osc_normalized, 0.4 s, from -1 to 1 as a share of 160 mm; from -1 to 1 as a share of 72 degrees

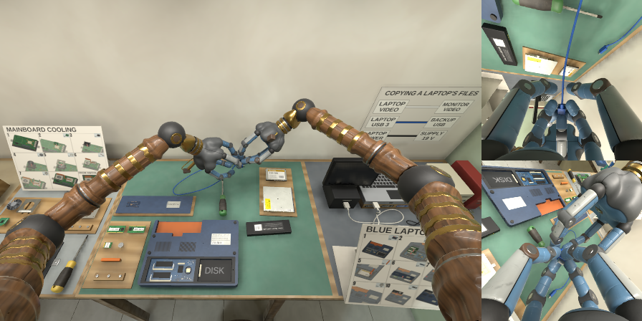R 716 -9 230, -26 76 -60, 95 32 0, 11, tips 0 -16 178, 11 -1 175, 2 14 177, -13 0 177. L 702 33 203, 22 -64 -74, 50 72 -48, 31, tips 0 25 179, 25 0 179, 0 -25 179, -25 0 179. Base. Camera 118 0 863, 68 0 -73, 0 -100 0

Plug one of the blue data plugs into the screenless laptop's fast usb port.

[0.000, 0.000, 0.000, 0.000, 0.000, 0.000, 1.00, 0.000, -0.001, -0.009, -0.006, 0.004, -0.006, 0.000, 0.000, 0.000, 0.000, 0.000, 0.000, 0.005, 0.008, 0.006, 0.031, -0.036, 0.014, 0.68, 0.000, 0.000, 0.000, 0.000, 0.000, 0.000, 0.000, 0.000, 0.000, 0.000, 0.000, 0.000, 0.000, 0.000, 0.000]
